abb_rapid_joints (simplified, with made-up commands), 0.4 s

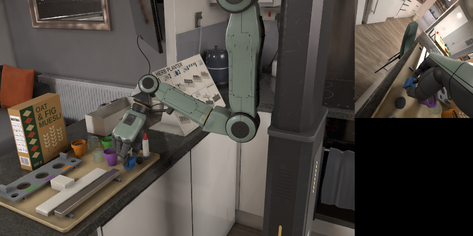R joints -10 -9 124 35 -97 -74, 393 179 49, 17 1 -99, -1 100 0, 16, tips 20 31 148, 20 80 150, 8 52 82, -13 49 73. Torso joints 773. Base. Camera -299 975 603, 49 -79 -37, -86 -51 -4
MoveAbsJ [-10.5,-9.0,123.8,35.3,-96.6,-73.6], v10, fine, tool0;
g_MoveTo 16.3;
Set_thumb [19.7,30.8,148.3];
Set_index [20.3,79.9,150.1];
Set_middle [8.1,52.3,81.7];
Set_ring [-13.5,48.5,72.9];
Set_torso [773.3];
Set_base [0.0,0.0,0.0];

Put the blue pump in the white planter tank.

MoveAbsJ [-9.2,-6.8,130.4,31.8,-98.7,-60.9], v150, fine, tool0;
g_MoveTo 1.6;
Set_thumb [21.5,49.2,143.4];
Set_index [22.8,60.9,145.0];
Set_middle [8.1,52.4,77.0];
Set_ring [-13.5,50.2,68.5];
Set_base [0.2,0.0,0.0];
